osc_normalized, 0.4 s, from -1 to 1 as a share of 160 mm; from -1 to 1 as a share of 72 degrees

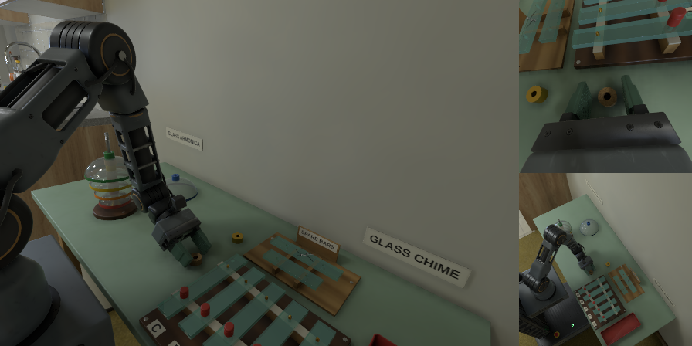R 393 -32 28, 9 -86 -50, -99 -10 0, 49. Camera 84 -444 439, 73 58 -36, 64 -76 8

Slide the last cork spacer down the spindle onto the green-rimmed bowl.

[0.001, 0.003, -0.020, 0.000, 0.000, 0.000, 0.81]
